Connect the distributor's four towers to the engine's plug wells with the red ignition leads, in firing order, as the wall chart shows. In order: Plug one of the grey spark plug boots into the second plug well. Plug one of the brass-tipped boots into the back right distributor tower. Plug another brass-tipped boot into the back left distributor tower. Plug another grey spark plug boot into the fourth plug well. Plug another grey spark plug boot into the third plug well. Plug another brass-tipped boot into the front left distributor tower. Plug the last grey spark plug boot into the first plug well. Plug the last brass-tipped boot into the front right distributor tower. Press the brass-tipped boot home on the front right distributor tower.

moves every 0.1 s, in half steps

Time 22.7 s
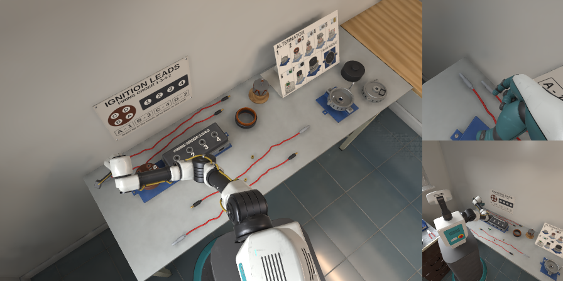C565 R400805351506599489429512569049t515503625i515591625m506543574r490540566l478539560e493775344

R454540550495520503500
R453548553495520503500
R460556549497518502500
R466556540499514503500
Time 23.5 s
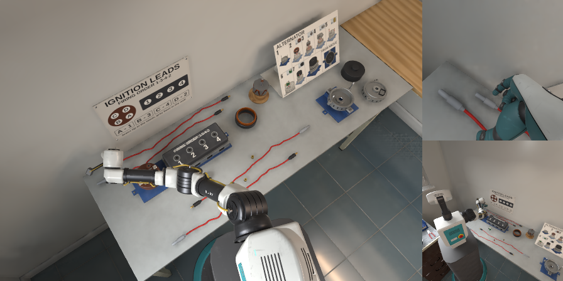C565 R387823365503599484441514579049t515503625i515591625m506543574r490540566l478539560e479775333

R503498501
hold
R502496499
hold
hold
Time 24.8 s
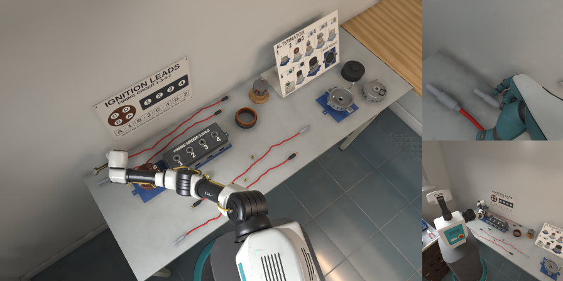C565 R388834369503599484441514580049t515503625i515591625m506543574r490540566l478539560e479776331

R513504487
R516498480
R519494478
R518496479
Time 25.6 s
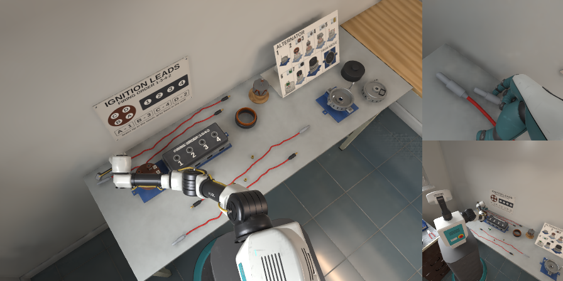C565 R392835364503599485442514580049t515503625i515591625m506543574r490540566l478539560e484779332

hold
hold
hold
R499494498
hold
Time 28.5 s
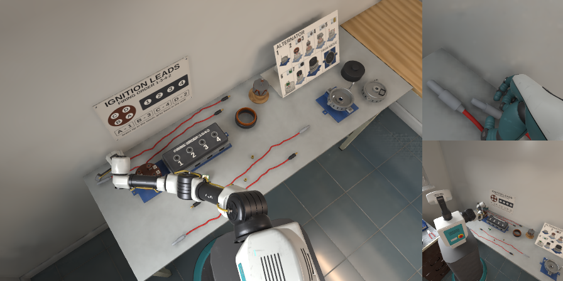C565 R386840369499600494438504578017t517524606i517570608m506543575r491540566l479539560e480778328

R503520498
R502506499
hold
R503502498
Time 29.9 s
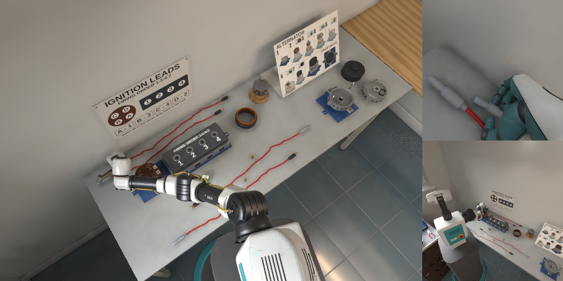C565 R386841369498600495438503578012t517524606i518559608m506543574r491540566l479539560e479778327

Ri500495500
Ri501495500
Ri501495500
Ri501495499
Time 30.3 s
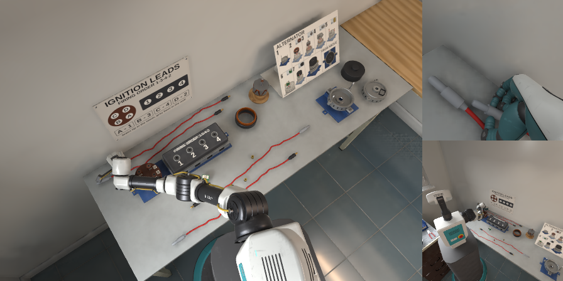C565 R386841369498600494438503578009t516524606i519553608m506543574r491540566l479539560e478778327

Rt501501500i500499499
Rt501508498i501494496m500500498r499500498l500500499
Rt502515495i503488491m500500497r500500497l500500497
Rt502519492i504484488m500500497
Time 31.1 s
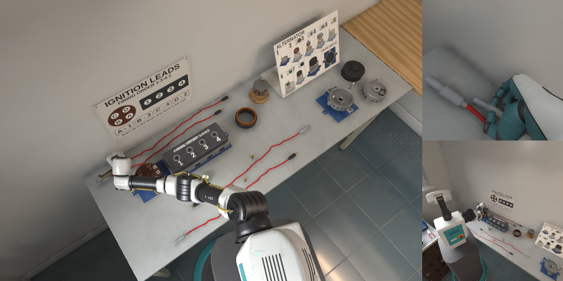C565 R386841369498600494438503578000t518533606i519553608m507543569r491540561l479540554e478778327

Rm500500497l500500498
R503500498m500500497r500501497l500500498
R503490498
R505476497i505479484m500500497l500501499
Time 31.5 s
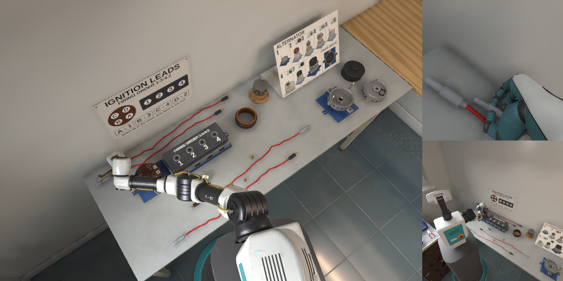C565 R386841369498600494438503578000t518534606i519553609m507543565r491541558l479540552e479778327

R505458497t502516490m500501498r499501498l500501499
R506442494
R507430493
R506420491m500501499r500502499l500501499
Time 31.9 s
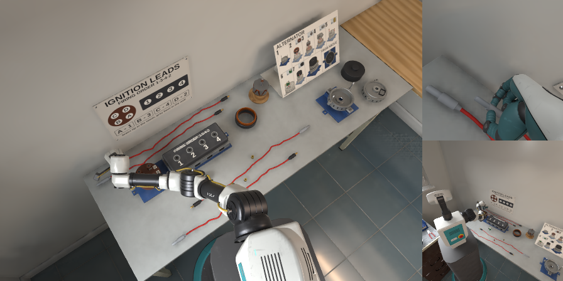C565 R387830368498600495438503578000t519534606i519553609m507544564r490542556l478541551e482779331

R507412493
R506412491
R507418493
R506430494
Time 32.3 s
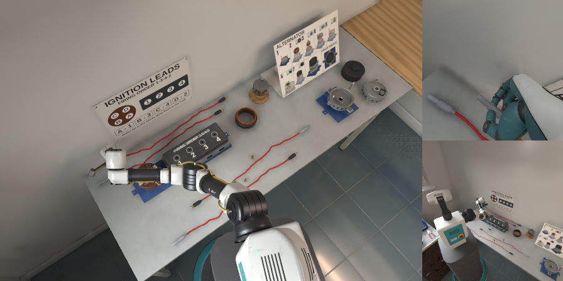C565 R388814367498600495438503578000t519534606i519553609m507545563r490543556l478542551e485776337

R504456495
R502478496
hold
hold
hold
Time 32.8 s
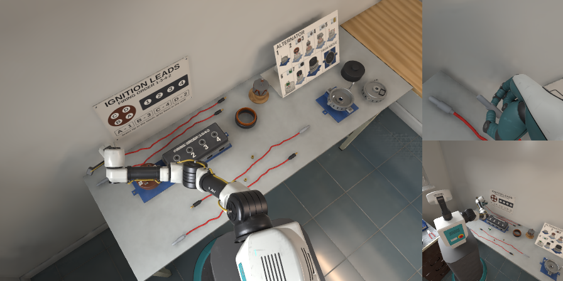C565 R388811367498600494438503578000t519534606i519553609m507545563r490543556l478542551e485775339

hold
R503482498
R502466496
R501448497503500501500
R499440498504498500500
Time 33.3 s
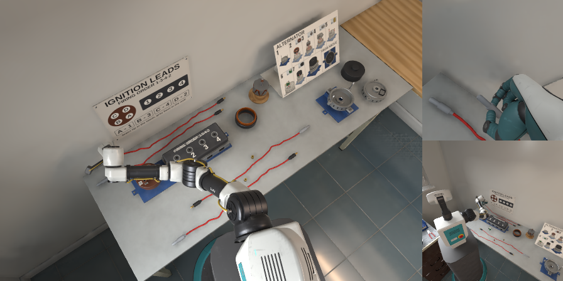C565 R388806367498600495438503578000t519534606i519553609m507545563r490543556l478542551e484774340

R498428501508496497500
R498420501511494495500
R500414500519490493500
R501418497526488488500
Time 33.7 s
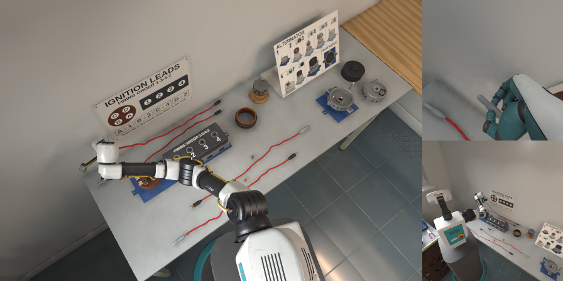C565 R388792367500600502435499576000t519534606i519553609m507545563r490543556l478542551e480770340

R500432496533486484500
R498444494534486483500
R498446494536484482500
R501438494536484482500
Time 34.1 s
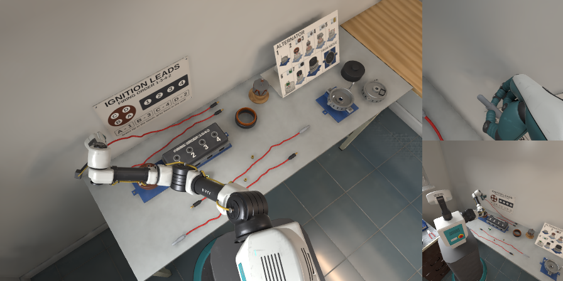C565 R387780368510596525427490567000t519534606i519553609m507545563r490543556l478542551e473769333

R502424496536484482500
R503410498534484483500
R506394501534484483500
R511386502533484484500
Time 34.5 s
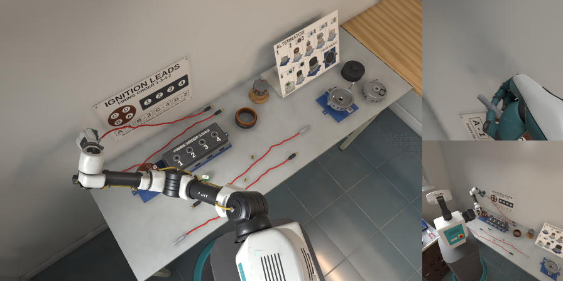C565 R388763369517586548418485556000t519534606i519553609m507545563r490543556l478542551e467766327

R515382505531486485500
R520382509529488486500
R524384511529488486500
R528384511526490486500
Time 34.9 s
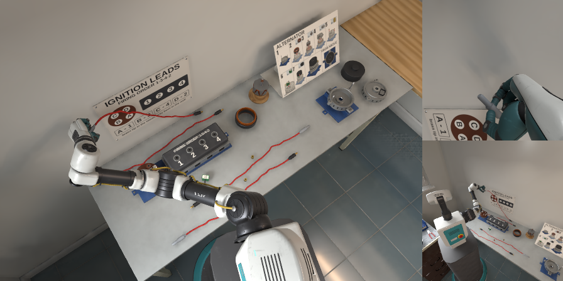C565 R391741371519573565412483545000t519534606i519553609m507545563r490543556l478542551e461760325

R534384512525492487500
R536384513523492488500
R540386515523492488500
R545388514523492488500
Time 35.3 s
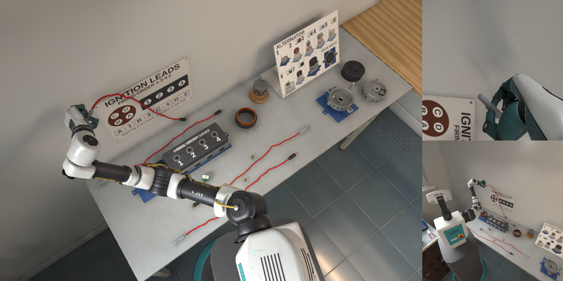C565 R397718374521560577408484537000t519534606i519553609m507545563r490543556l478542551e457752324

R547392515521492489500
R550396516521494489500
R550404516520496490500
R549412514518496491500
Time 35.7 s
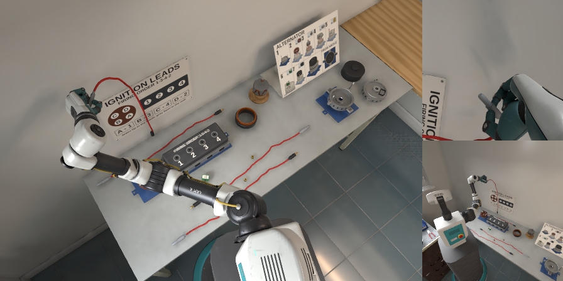C565 R406698378522547585406487531000t520534606i519553609m507545563r490543556l478542551e454744326

R545424512515496493500
R542434511512496493500
R537446510510498494500
R530456507511498495500
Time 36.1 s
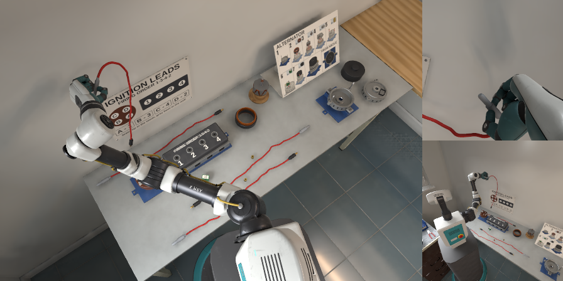C565 R414685381521539590404489527000t520534606i519553609m507545563r490543556l478542551e453738327

R519472504
R510486501t499516490
hold
hold
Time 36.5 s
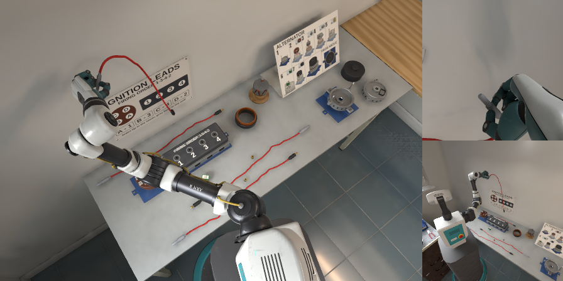C565 R416682382521536591404489527000t519534606i519553609m507545563r490543556l478542551e453737328

hold
hold
R504496495
hold
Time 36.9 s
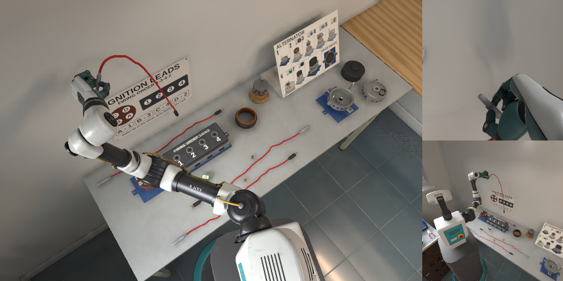C565 R416682382521536591404489527000t519534606i519553609m507545563r490543556l478542551e453737327

R504496495
hold
hold
hold
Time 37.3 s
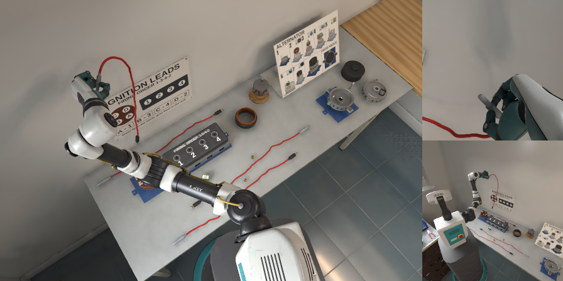C565 R416682381521536591404489527000t519534606i519553609m507545563r490543556l478542551e453737327

hold
hold
hold
hold
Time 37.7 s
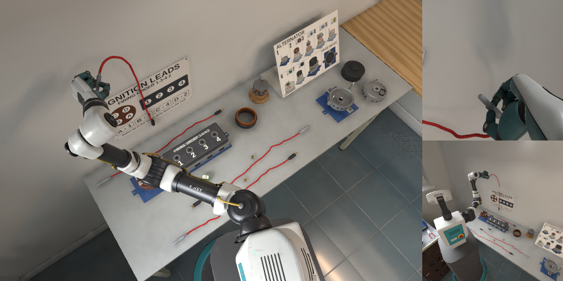C565 R416682381521536591404489527000t519534606i519553609m507545563r490543556l478542551e453737327

hold
hold
hold
hold
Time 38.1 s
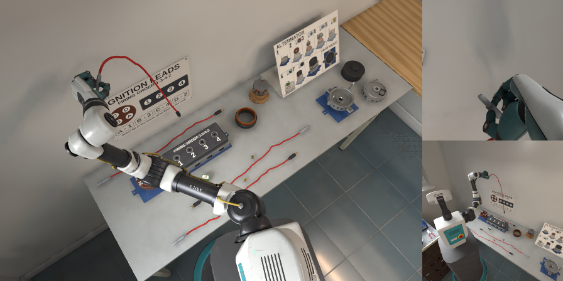C565 R416682381521536591404489527000t519534606i519553609m507545563r490543556l478542551e453737327

hold
hold
hold
hold
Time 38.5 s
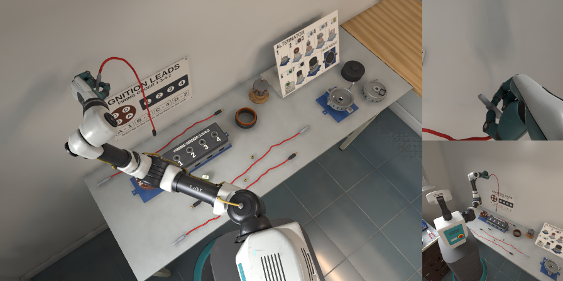C565 R416682381521536591404489527000t519534606i519553609m507545563r490543556l478542551e453737327

hold
hold
hold
hold
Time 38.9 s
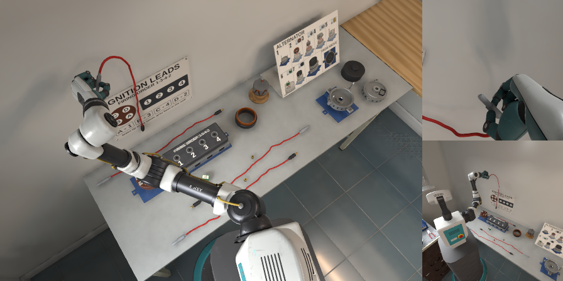C565 R416682381521536591404489527000t519534606i519553609m507545563r490543556l478542551e453737327

hold
hold
hold
hold
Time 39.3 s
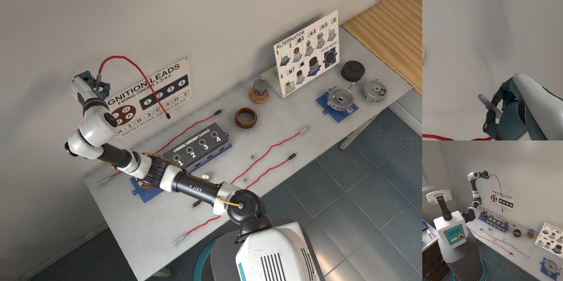C565 R416682381521536591404489527000t519534606i519553609m507545563r490543556l478542551e453737327

hold
hold
hold
hold
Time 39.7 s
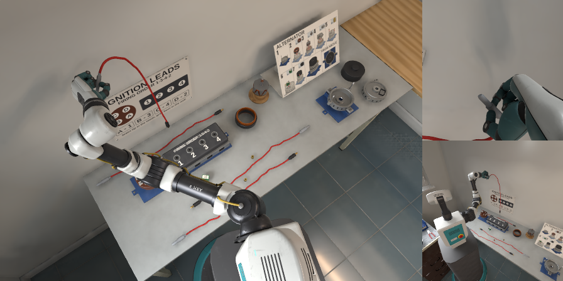C565 R416682381521536591404489527000t519534606i519553609m507545563r490543556l478542551e453737327

hold
hold
hold
hold
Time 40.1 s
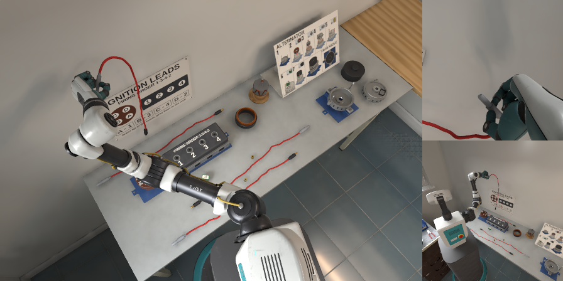C565 R416682381521536591404489527000t519534606i519553609m507545563r490543556l478542551e453737327

hold
hold
hold
hold
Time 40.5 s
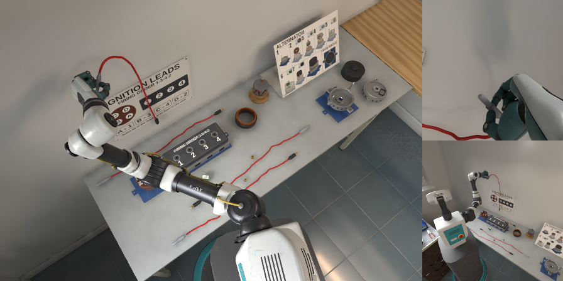C565 R416682381521536591404489527000t519534606i519553609m507545563r490543556l478542551e453737327

hold
hold
hold
hold
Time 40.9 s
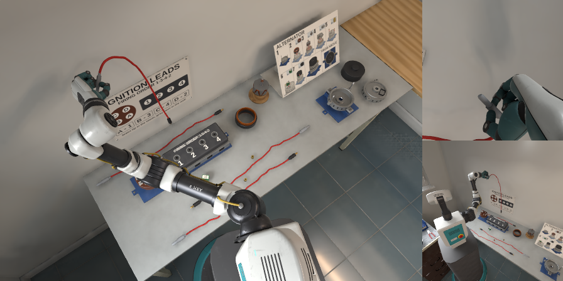C565 R416682381521536591404489527000t519534606i519553609m507545563r490543556l478542551e453737327

hold
hold
hold
hold
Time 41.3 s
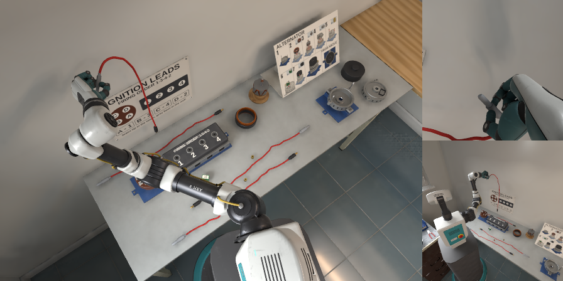C565 R416682381521536591404489527000t519534606i519553609m507545563r490543556l478542551e453737327

hold
hold
hold
hold
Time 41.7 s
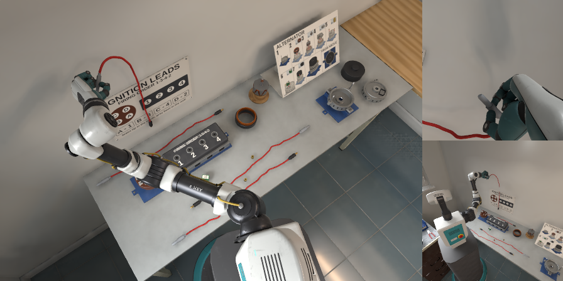C565 R416682381521536591404489527000t519534606i519553609m507545563r490543556l478542551e453737327

hold
hold
hold
hold
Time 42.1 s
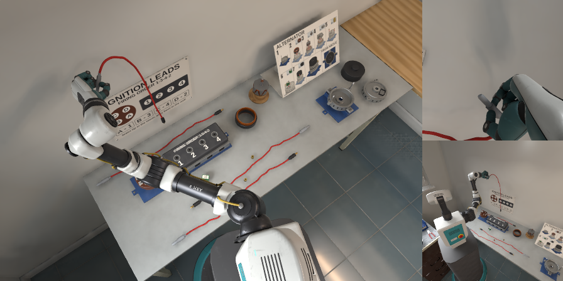C565 R416682381521536591404489527000t519534606i519553609m507545563r490543556l478542551e453737327

hold
hold
hold
hold
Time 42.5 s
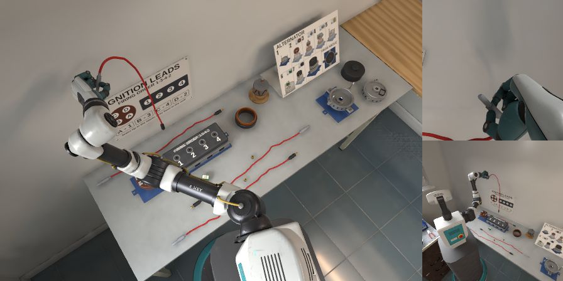C565 R416682381521536591404489527000t519534606i519553609m507545563r490543556l478542551e453737327

hold
hold
hold
hold
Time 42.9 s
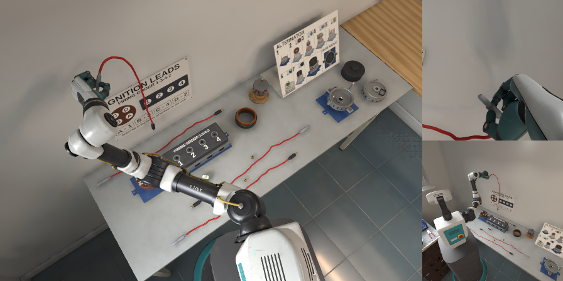C565 R416682381521536591404489527000t519534606i519553609m507545563r490543556l478542551e453737327

hold
hold
hold
hold
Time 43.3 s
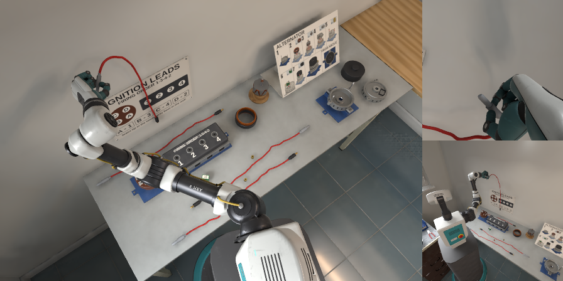C565 R416682381521536591404489527000t519534606i519553609m507545563r490543556l478542551e453737327

hold
hold
hold
hold
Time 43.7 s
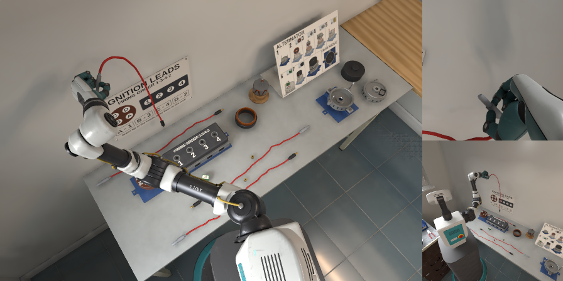C565 R416682381521536591404489527000t519534606i519553609m507545563r490543556l478542551e453737327

hold
hold
hold
hold
